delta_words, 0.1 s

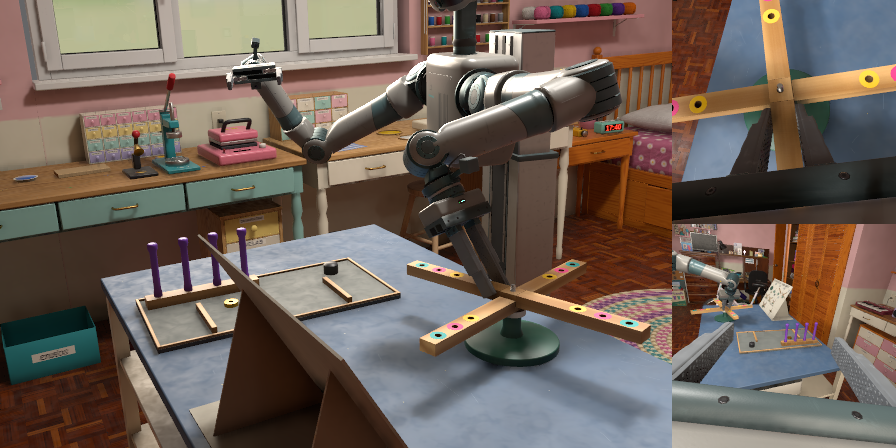R -239 176 1971, 10 10 -99, -99 5 -9, 128. L 248 451 1075, 40 81 -43, -73 0 -68, 29. Base. Camera 548, -1 29 96, 100 4 0

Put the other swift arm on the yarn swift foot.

R right 0 tipaway 0 L left 1 down 1 tipaway 0 close 10 B500500500
